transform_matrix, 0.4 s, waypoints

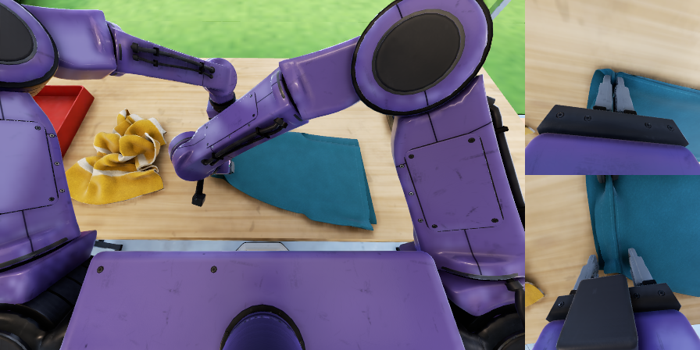R 383 124 29, 37 -4 -93, -2 -100 3, 56. L 523 106 18, 0 0 -100, -2 -100 0, 10. Base. Head 0 64. Camera 111 0 543, 44 0 -90, 0 -100 0
right matrix: 0.927 -0.019 0.374 0.383 -0.005 -0.999 -0.037 0.124 0.374 0.033 -0.927 0.029; gripper: 0.056
left matrix: 1.000 -0.016 0.001 0.523 -0.016 -1.000 -0.001 0.106 0.001 0.001 -1.000 0.018; gripper: 0.010
base: 0.000 0.000 0.000
head: -0.001 1.120

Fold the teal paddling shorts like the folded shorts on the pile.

right matrix: 0.927 -0.019 0.374 0.382 0.006 -0.998 -0.065 0.130 0.375 0.062 -0.925 0.029
left matrix: 1.000 -0.016 -0.001 0.523 -0.016 -1.000 -0.001 0.106 -0.001 0.001 -1.000 0.015; gripper: 0.005
head: 0.000 1.118
